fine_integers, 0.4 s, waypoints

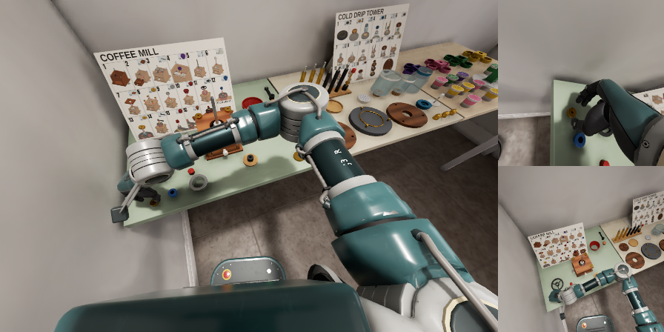R 332 279 47, -1 0 -100, 27 96 0, 33, tips 15 23 124, 24 70 125, 6 71 125, -10 40 66, -21 39 60. Base. Camera 123 -5 513, 54 -4 -84, -7 -100 0
33177,27933,4727,-4197,-31074,30,3292,1463,2269,12432,2361,7033,12517,634,7090,12483,-981,4005,6592,-2135,3909,5954,0,0,0

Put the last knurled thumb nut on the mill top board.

33085,28143,1467,-4077,-31094,55,3288,1474,2260,12431,2358,7037,12515,566,7153,12481,-982,4004,6600,-2125,3886,5894,-7,-14,0
